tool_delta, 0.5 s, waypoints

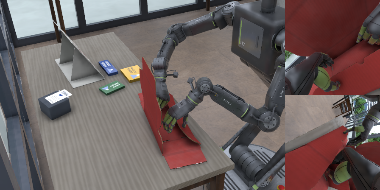R 6 956 1357, -46 87 -19, 45 4 -89, 0, tips 19 31 121, 21 46 124, 5 38 121, -12 47 122, -28 88 110. L 82 924 1184, -9 100 -2, 96 9 26, 59, tips 13 -10 124, 21 -84 125, 4 -84 125, -12 -85 122, -28 -87 109. Base. Camera 975, -4 54 84, 100 7 0

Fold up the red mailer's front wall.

R513499514500502498500t499525490i497483491m500498500r500501500l500501500 L500512490501500500485t507485499i500500501m500500500r500500500l500499500 B500500500
